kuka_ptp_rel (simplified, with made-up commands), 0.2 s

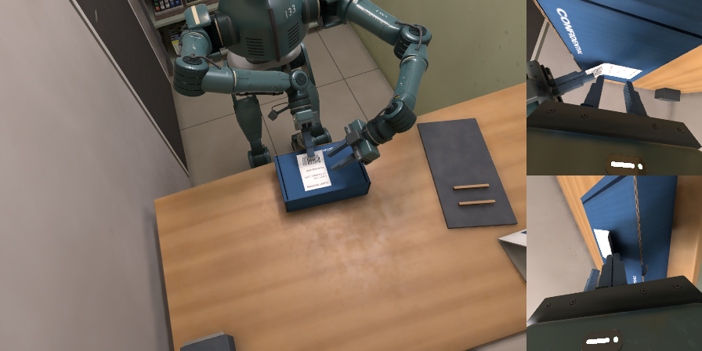R joints 113 11 -115 113 -130 82 27, 506 -13 103, 82 -7 -57, -57 5 -82, 0. L joints 87 29 -80 67 -53 70 -62, 565 35 125, -7 -76 -65, 100 -9 0, 36. Torso joints 267. Base. Camera 1026 -187 971, -49 2 -87, 27 95 -13

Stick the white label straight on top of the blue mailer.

R: PTP_REL {A1 0.02, A2 -0.10, A3 0.03, A4 -0.03, A5 0.05, A6 0.07, A7 0.00}
R: GRIP(0.0)
L: PTP_REL {A1 -0.47, A2 -5.38, A3 -0.35, A4 -3.94, A5 -1.07, A6 -1.64, A7 0.43}
